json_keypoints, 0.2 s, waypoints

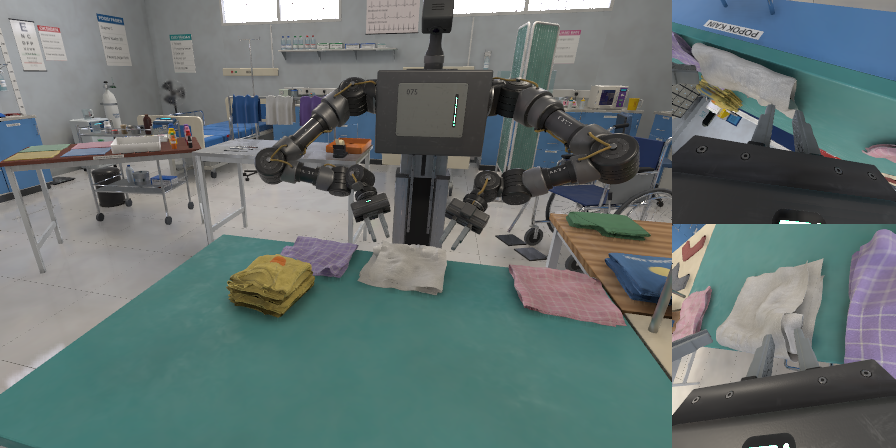R 427 -124 842, 68 39 -62, 24 -92 -31, 29. L 442 68 843, 62 -49 -62, 39 87 -30, 26. Base. Camera 1431 -56 1277, -91 -18 -37, -19 98 0
{"right": {"points": [345.0, -170.3, 916.1, 421.0, -101.5, 849.2, 432.8, -146.2, 834.3]}, "left": {"points": [367.8, 126.4, 916.5, 450.7, 87.6, 835.5, 432.9, 47.7, 849.5]}, "base": [0.0, 0.0, 0.000]}

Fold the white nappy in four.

{"right": {"points": [342.4, -175.9, 932.4, 414.4, -106.0, 862.2, 425.7, -150.6, 846.3]}, "left": {"points": [366.4, 133.0, 932.0, 445.3, 95.4, 846.2, 427.0, 52.8, 861.9]}, "base": [0.1, 0.0, 0.000]}
